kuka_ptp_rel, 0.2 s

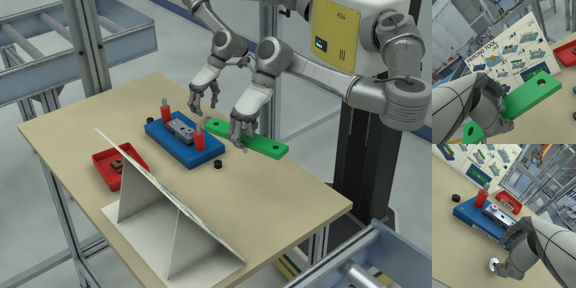R joints 74 63 -93 140 32 -75 101, 537 -148 65, 0 0 -100, 100 8 0, 42, tips 14 21 134, 26 79 135, 7 80 136, -11 43 71. L joints 72 65 -63 128 56 -96 96, 621 226 197, 0 0 -100, -94 -35 0, 41, tips 14 -21 134, 25 -78 135, 6 -78 135, -11 -47 60. Torso joints 742. Base. Camera 1211 1150 986, -38 -71 -59, -86 51 -5

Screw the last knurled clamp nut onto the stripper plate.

R: PTP_REL {A1 -2.37, A2 0.67, A3 -0.84, A4 0.41, A5 -3.60, A6 0.82, A7 -0.42}
R: GRIP(42.4)
L: GRIP(26.5)
